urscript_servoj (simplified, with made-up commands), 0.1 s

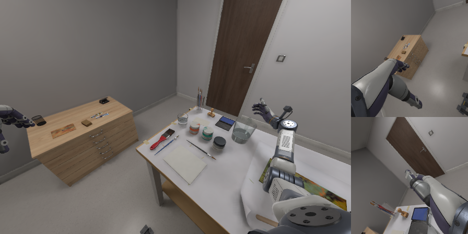R joints 25 41 46 55 81 -50 10, 583 -724 1121, 88 46 -14, 48 -88 8, 0, tips 64 95 79, 23 81 105, 5 84 111, -13 79 106, -31 68 91. L joints 80 64 -49 104 71 -92 33, 558 350 1260, 0 0 -100, -100 0 0, 96, tips 15 12 123, 21 -106 124, 4 -106 125, -13 -107 122, -28 -104 102. Torso joints 797. Base. Head -20 36. Camera 132 -30 1525, 76 -28 -58, -34 -94 0
right: servoj([0.4436, 0.7120, 0.7997, 0.9636, 1.4165, -0.8692, 0.1765])
right: rq_move(255)
right: set_thumb([0.064, 0.095, 0.079])
right: set_index([0.023, 0.081, 0.105])
right: set_middle([0.005, 0.084, 0.111])
right: set_ring([-0.013, 0.079, 0.106])
right: set_little([-0.031, 0.068, 0.091])
left: servoj([1.4032, 1.1112, -0.8564, 1.8181, 1.2418, -1.6091, 0.5762])
left: rq_move(0)
left: set_thumb([0.015, 0.012, 0.123])
left: set_index([0.021, -0.106, 0.124])
left: set_middle([0.004, -0.106, 0.125])
left: set_ring([-0.013, -0.107, 0.122])
left: set_little([-0.028, -0.104, 0.102])
set_torso([0.797])
set_base([0.000, 0.000, 0.0000])
set_head([-0.3507, 0.6239])

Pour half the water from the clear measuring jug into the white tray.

right: servoj([0.5615, 0.7285, 0.8386, 0.7527, 1.4764, -0.8203, 0.0693])
right: set_ring([-0.013, 0.079, 0.105])
left: servoj([1.4029, 1.1122, -0.8559, 1.8185, 1.2426, -1.6089, 0.5760])
set_base([0.000, 0.000, 0.0001])
